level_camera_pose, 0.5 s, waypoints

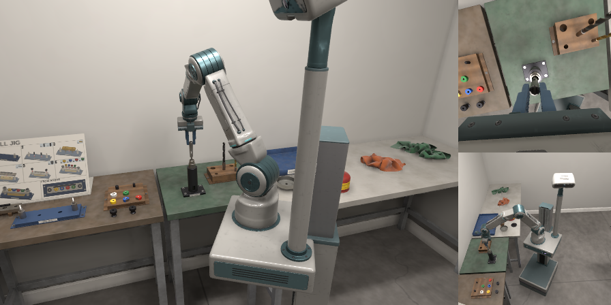R -173 533 1367, -3 98 18, 98 -1 18, 17. Base. Camera 801, 0 39 92, 100 -1 0
R457633592497598518598499518017 B500500500

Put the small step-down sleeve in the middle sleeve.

R457649592497598518598500518000
